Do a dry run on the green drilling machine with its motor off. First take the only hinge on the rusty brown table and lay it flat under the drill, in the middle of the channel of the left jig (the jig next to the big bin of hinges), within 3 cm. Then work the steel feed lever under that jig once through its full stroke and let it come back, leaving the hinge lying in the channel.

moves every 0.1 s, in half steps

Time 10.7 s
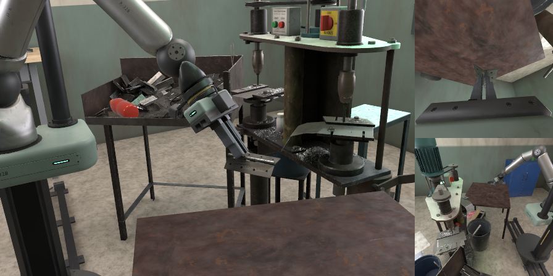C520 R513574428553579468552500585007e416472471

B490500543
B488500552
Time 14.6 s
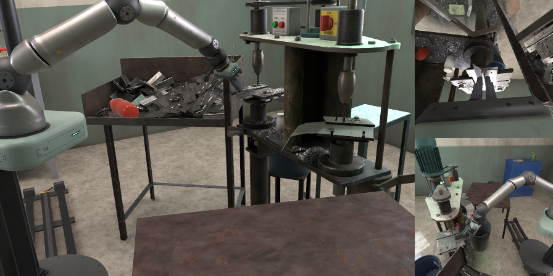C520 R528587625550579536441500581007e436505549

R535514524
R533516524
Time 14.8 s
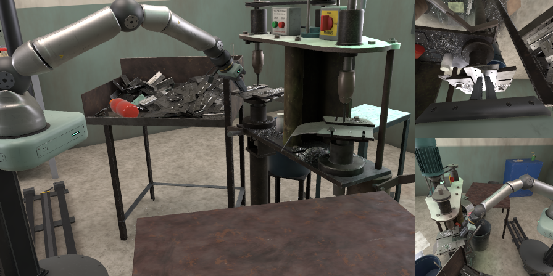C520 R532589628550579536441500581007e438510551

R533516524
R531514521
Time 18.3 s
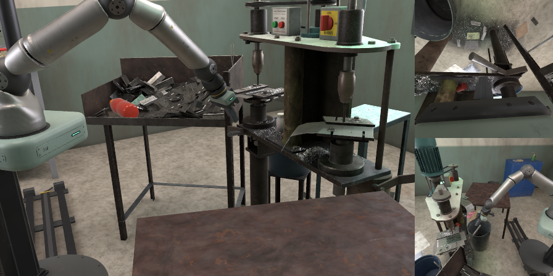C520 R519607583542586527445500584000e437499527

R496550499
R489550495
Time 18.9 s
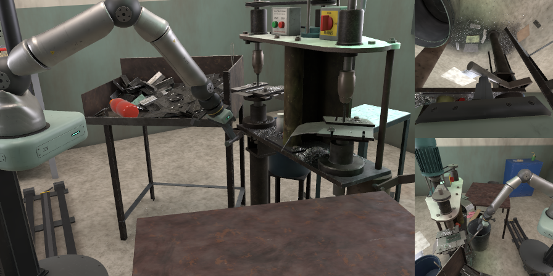C520 R516623582543586528445500584000e440505533

R491570495
R494568498
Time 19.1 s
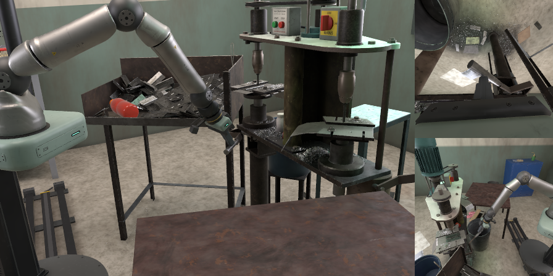C520 R515630581543586528445500584000e441509536

R500564500
R502558501
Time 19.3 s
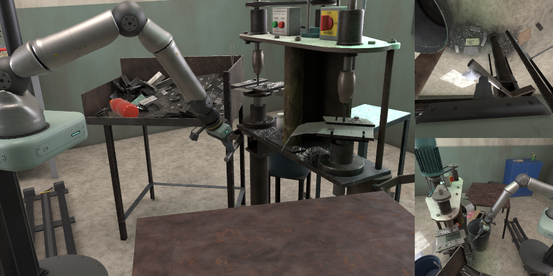C520 R515636581543586528445500584000e443513538

R502542501
R502528501
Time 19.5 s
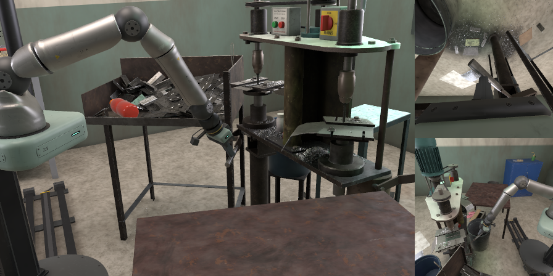C520 R515639581543586528445500584000e443515539

hold
hold
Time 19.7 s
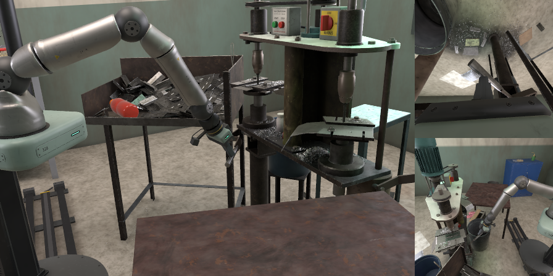C520 R515639581543586528445500584000e443515539

hold
R500504500
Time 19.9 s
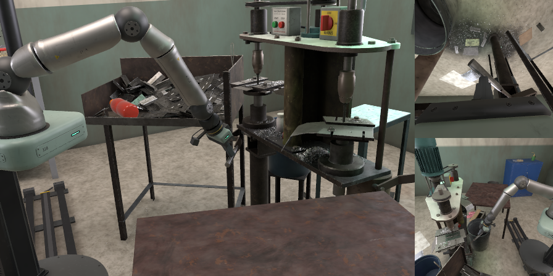C520 R515639581543586528445500584000e443516539

R498484499
R498462499
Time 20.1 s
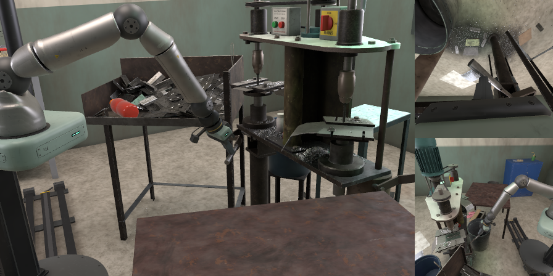C520 R515635581542586528445500584000e443513538

R500448500
R505446504
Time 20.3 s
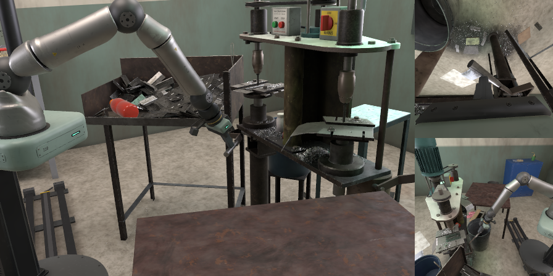C520 R515628581542586528445500584000e441509536

R511446505
R517448507
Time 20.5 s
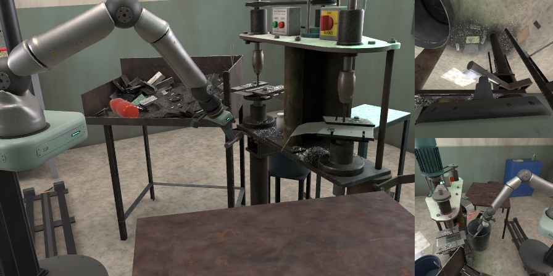C520 R516621582542586528445500584000e440505533

R519450507499500502517e495486472
R513448506e493484473
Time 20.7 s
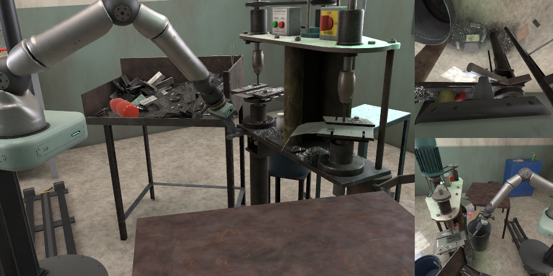C520 R519615582542587527445500584014e439503530

R502444501499500502540e485472479
R481430495500500500540e471448479
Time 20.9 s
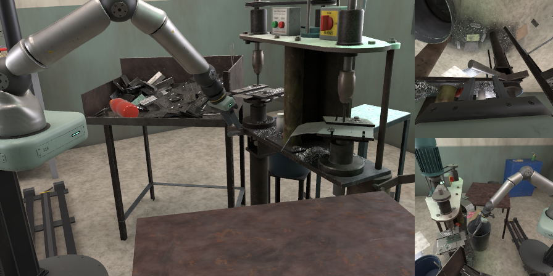C520 R518609583541587527445500584054e438500528

R465418486500500500540e459432476
R463430483500500500540e459440476
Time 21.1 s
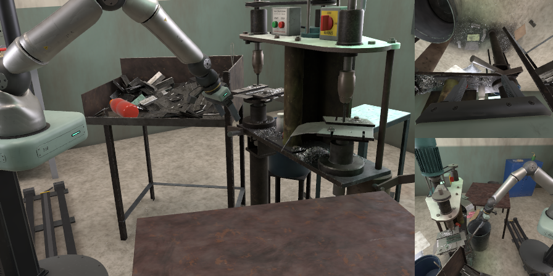C520 R513600581542587527445500584094e433493525

R472448490500500500530e468456481
R482468491
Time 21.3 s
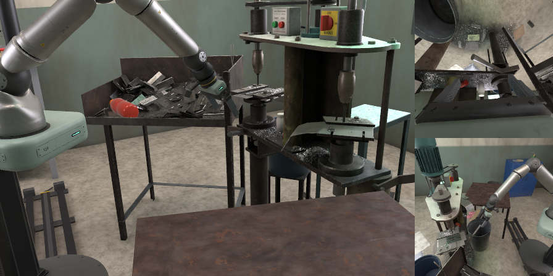C520 R511595580542587527445500584110e430488523

R490482497
hold
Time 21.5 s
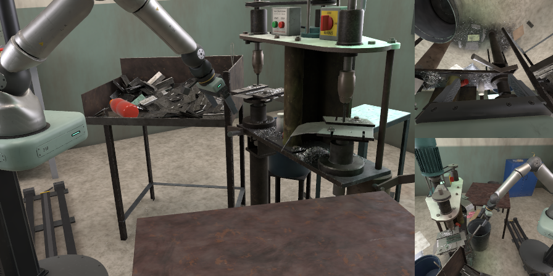C520 R510593579542587527445500584110e428486522

R500500500
hold
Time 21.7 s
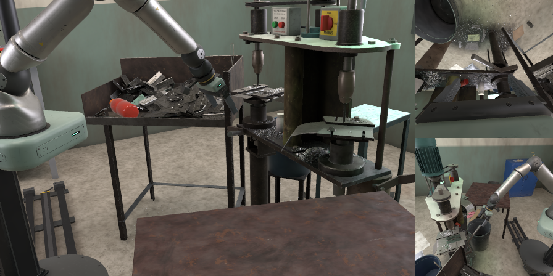C520 R510594579542587527445500584110e428486522

hold
hold
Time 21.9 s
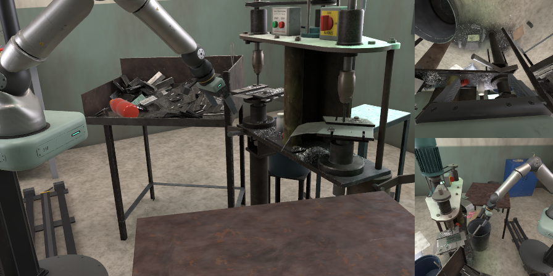C520 R510594579542587527445500584110e428486522

hold
hold
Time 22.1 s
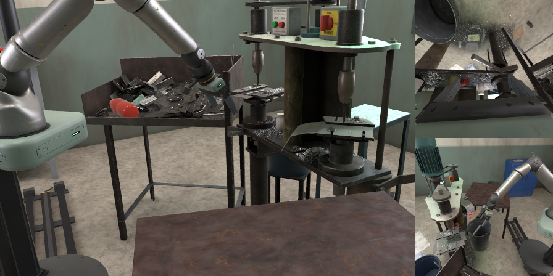C520 R510594579542587527445500584110e428486522

hold
hold
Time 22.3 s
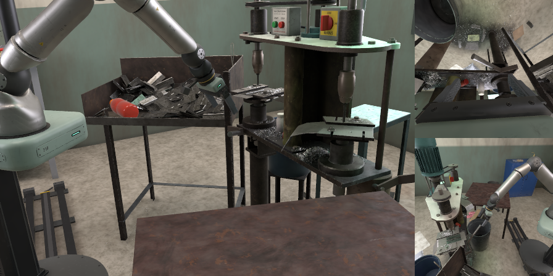C520 R510594579542587527445500584110e428486522

done
